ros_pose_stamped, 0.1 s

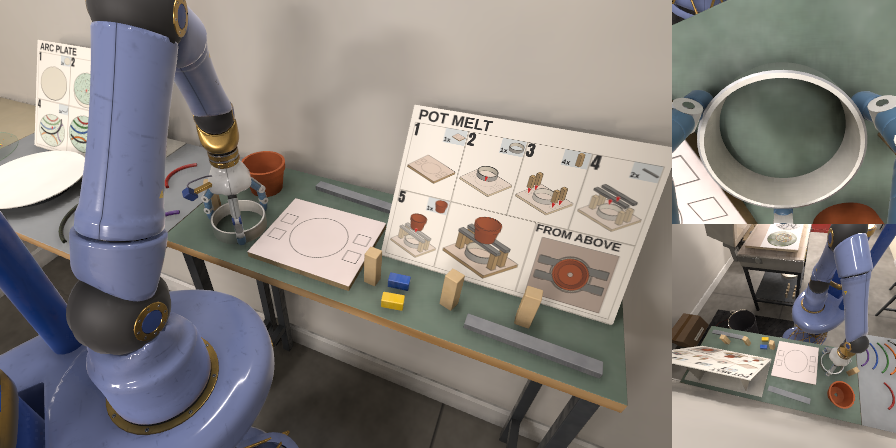R 278 340 21, 0 0 -100, 26 97 0, 116, tips 0 -68 148, 57 32 148, -57 32 148. Base. Camera 131 -397 606, 36 67 -65, 87 -49 -3
pose: {position: {x: 0.2782, y: 0.3401, z: 0.0212}, orientation: {x: 0.130, y: 0.992, z: 0.000, w: 0.000}}
gripper: {position: 0.1161}
thumb: {thumb_x: 0.0000, thumb_y: -0.0682, thumb_z: 0.1480}
index: {index_x: 0.0567, index_y: 0.0319, index_z: 0.1476}
middle: {middle_x: -0.0566, middle_y: 0.0319, middle_z: 0.1476}
base: {forward: 0.0000, left: 0.0000, turn_left: 0.000}

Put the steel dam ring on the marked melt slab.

pose: {position: {x: 0.2783, y: 0.3399, z: 0.0215}, orientation: {x: 0.130, y: 0.992, z: 0.000, w: 0.000}}
gripper: {position: 0.0988}
thumb: {thumb_x: 0.0000, thumb_y: -0.0545, thumb_z: 0.1496}
index: {index_x: 0.0353, index_y: 0.0206, index_z: 0.1483}
middle: {middle_x: -0.0353, middle_y: 0.0204, middle_z: 0.1484}
